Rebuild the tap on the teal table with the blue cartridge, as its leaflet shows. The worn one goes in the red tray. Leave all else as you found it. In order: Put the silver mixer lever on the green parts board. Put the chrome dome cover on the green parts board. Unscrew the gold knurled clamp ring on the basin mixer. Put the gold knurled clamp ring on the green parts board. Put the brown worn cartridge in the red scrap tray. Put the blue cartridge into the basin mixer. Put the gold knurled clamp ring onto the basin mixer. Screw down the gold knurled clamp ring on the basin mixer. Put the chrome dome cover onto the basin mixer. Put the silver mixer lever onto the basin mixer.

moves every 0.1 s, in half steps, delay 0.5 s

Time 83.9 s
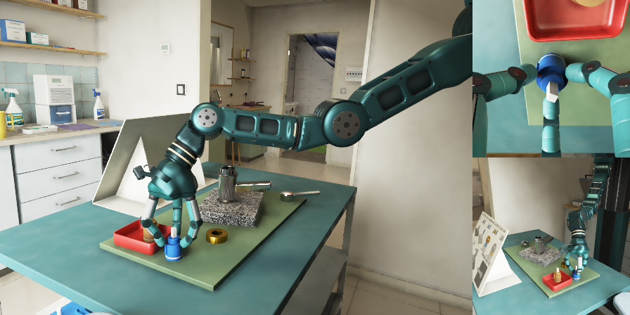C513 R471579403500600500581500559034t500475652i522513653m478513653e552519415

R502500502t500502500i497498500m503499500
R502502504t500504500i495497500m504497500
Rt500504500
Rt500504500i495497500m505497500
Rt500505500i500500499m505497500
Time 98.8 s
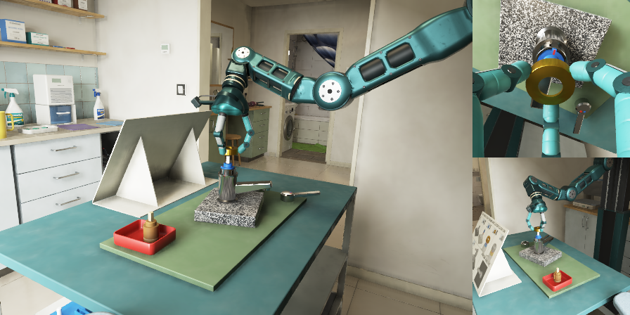C513 R496545470500600501546500589045t500468652i526515652m473515652e560504454

R500510500
R500510500
R502510500
R500510500
R500508500
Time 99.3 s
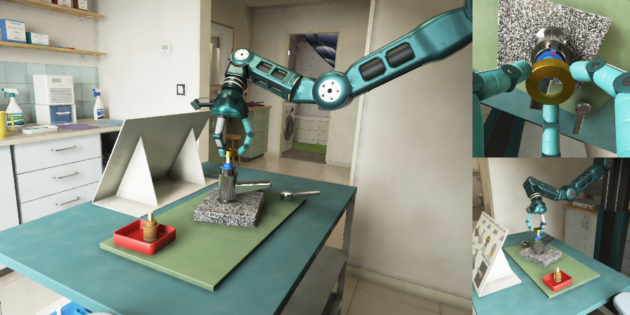C513 R496547471500600501546499589045t500468652i526515652m473515652e559504454

R500508500
R500510500
R500510500
R500510500
R500510500i484490494
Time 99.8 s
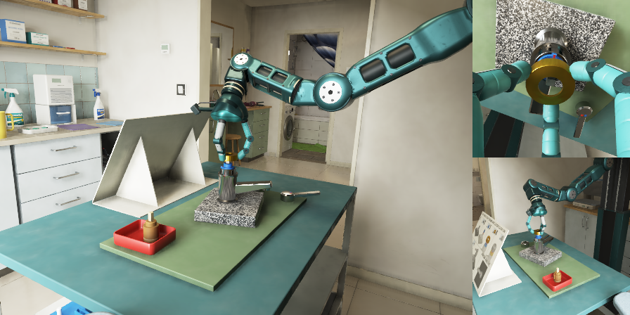C513 R496550471501600501546499589045t500468652i526515652m473515652e560505454

R500510500
R500510500
R502510500
R502510500
R500510500
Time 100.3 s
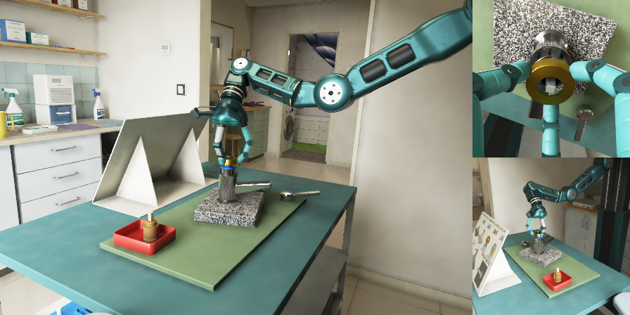C513 R496553471501600501546499589045t500468652i526515652m473515652e560506454

R500508500
R500506500
R500502500
hold
hold
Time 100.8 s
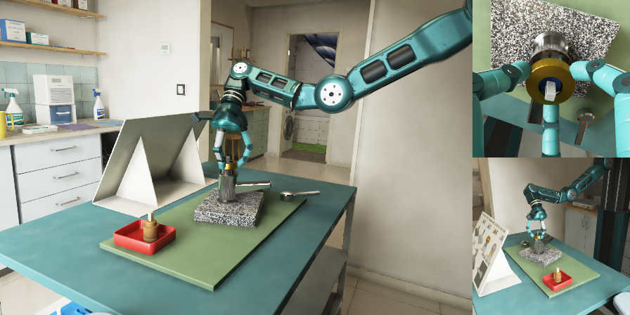C513 R496556471501600501546499589045t500468652i526515653m473515652e560506454

R500502500500548500500i485490493m516490493
R500502500500594500500i485490493m516490493
R500502500500610502500i485490494m516490493
R500502500500612502500t500510497i489492496m512492495
R500502500502612500500t500503499i496497499m504497499
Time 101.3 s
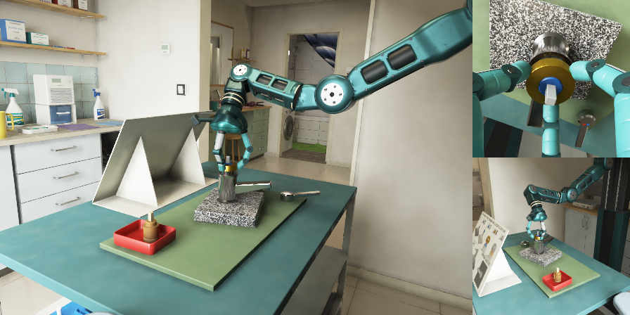C513 R496557471500600501546499589045t500469652i526515653m473515652e561506454

R500502500502606500500t500499500i501500500m499500500
R498502500502566502500t500499500m499501500
R498502500502516502500t500498500i501501500m499501500
R500500500500458500500t500498500i502501500m498501500
R500500500500412498500t500496500i503502500m497502500
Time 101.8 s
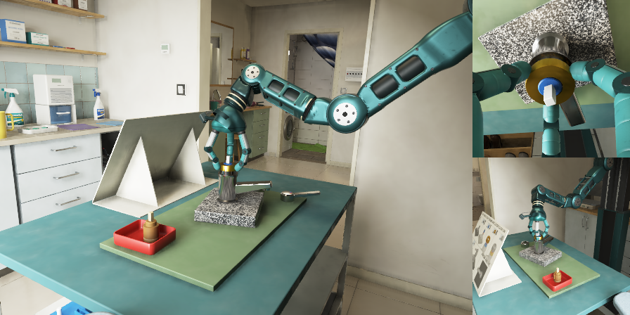C513 R496557471500600500594500534045t500468652i526515652m473515652e568518447

R498500502500392500500t500498500
R500500502500388500500i503502500
R500498500500388500500
R498498500498388500500t500502500i496498499m503498500
R498498500498396500500t500504500m504497500
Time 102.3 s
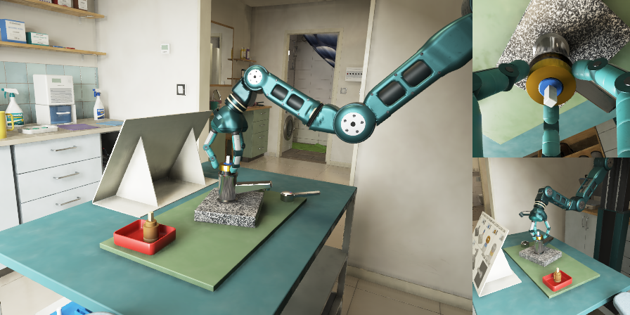C513 R496557471500600500600500498050t500466652i528516653m471517652e570521443

R498498500500404500500t500504500i495497500
R500500500500432498500t500504500i496498500m504497500
R500498500498470498500t500499500i496498500m501499500
R500500500500516500500t500501500i499499500
R502500500500560502500t500506498i493496497m508496497
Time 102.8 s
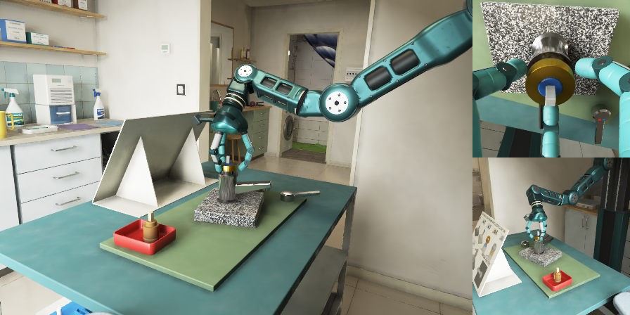C513 R496557471500600501545499590053t500465652i530517653m469518653e560504454

R502500500500588500500t500512496i487492494m514492494
R502500498500602500500t500514495i483490492m518490492
R500500498500610500500i484491493m517490493
R500498498500612502500t500513496
R500498498502612502500t500508497i490494496m511494496
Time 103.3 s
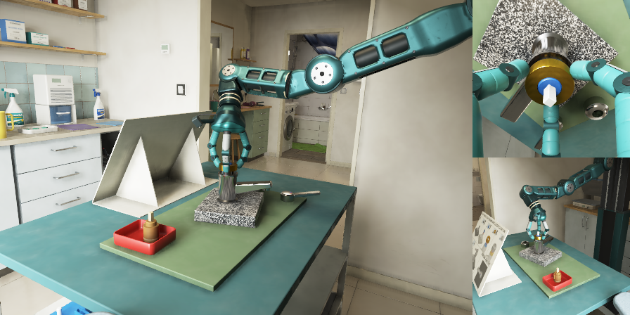C513 R495557471500600501512499599048t500466653i526515653m471517653e555497456

R500498498502612502500t500502499i498499499m503498499
R498498498502598502500t500499500i501500500m499500500
R496498498502556502500t500499500i501501500m499501500
R496498500502504500500t500498500i501501500m499501500
R500500500500448498500t500497500i501501500m498501500
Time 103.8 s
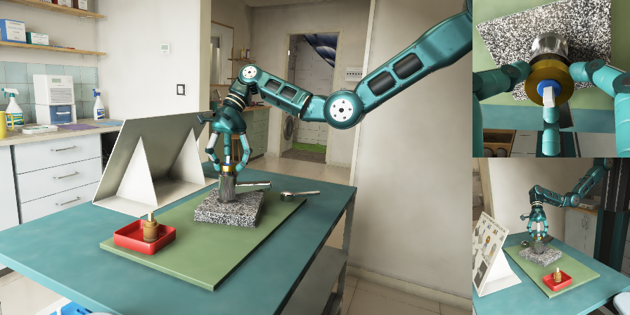C513 R496557471501600500592499539044t500468652i525514652m473516652e568519447

R502500502500406498500t500498500m498501500
R500500502500390500500
R498500502500388500500i501501499
R500500500500390500500t500499500i503502500m499501500
R500500500500390500500t500502500i497498500m503498500
